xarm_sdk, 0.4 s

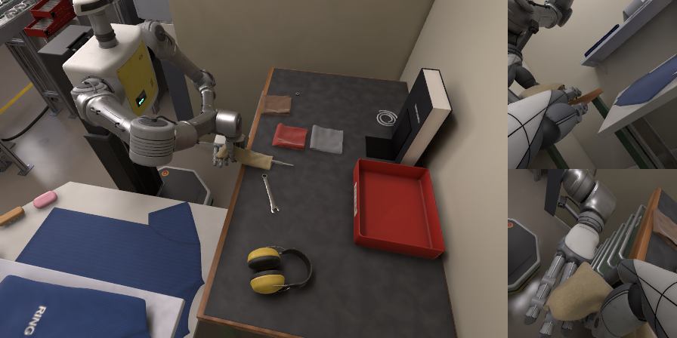R 513 -131 909, 2 -34 -94, 3 94 -34, 0, tips 18 47 132, 25 61 134, 7 52 134, -11 52 130. L 442 -105 820, 15 -63 -77, -17 75 -64, 39, tips 30 -105 101, 29 -155 105, 5 -166 110, -19 -156 106. Base. Camera 748 -877 1820, -12 61 -78, 98 19 -1
right.set_servo_cartesian([513.4, -130.5, 908.7, -159.9, 1.8, 178.9])
right.set_gripper_position(0)
right.move_thumb(18.2, 47.0, 131.5)
right.move_index(25.0, 61.0, 134.0)
right.move_middle(6.8, 51.8, 133.7)
right.move_ring(-11.1, 52.0, 130.4)
left.set_servo_cartesian([442.0, -104.8, 820.4, -140.0, 0.0, -166.8])
left.set_gripper_position(323)
left.move_thumb(30.4, -104.6, 101.1)
left.move_index(28.6, -154.8, 104.7)
left.move_middle(4.9, -165.7, 110.4)
left.move_ring(-18.9, -156.4, 105.5)
base.move(0.0, 0.0, 0.0)

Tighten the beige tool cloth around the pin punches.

right.set_servo_cartesian([513.4, -127.9, 902.0, -166.7, 1.3, 178.8])
right.move_thumb(18.5, 59.7, 126.5)
right.move_index(23.6, 53.5, 131.2)
right.move_middle(6.1, 48.0, 132.2)
right.move_ring(-11.0, 51.7, 130.4)
left.set_servo_cartesian([442.0, -104.8, 820.5, -140.0, 0.0, -166.8])
left.set_gripper_position(326)
left.move_thumb(30.4, -104.6, 101.2)
left.move_index(28.6, -155.0, 104.6)
left.move_middle(4.8, -165.5, 110.5)
left.move_ring(-18.9, -156.8, 104.7)
base.move(0.1, 0.0, 0.0)
